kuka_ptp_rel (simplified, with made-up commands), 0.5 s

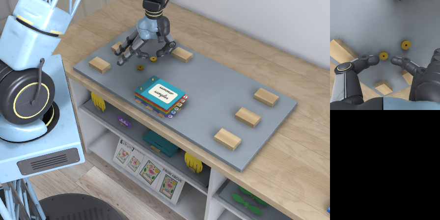R joints -30 40 13 115 -13 29 -125, 495 382 40, -6 0 -100, -100 6 6, 28, tips 0 -26 158, 30 125 157, 0 25 160, -30 125 157. Torso joints 511. Camera 183 -741 973, 21 66 -72, 95 -31 0

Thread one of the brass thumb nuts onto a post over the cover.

PTP_REL {A1 -0.10, A2 0.71, A3 -0.21, A4 0.05, A5 -0.30, A6 -0.76, A7 0.18}
GRIP(20.5)
SET_thumb({thumb_x 0.0, thumb_y 4.9, thumb_z 0.1})
SET_middle({middle_x 0.0, middle_y -4.0, middle_z -0.1})
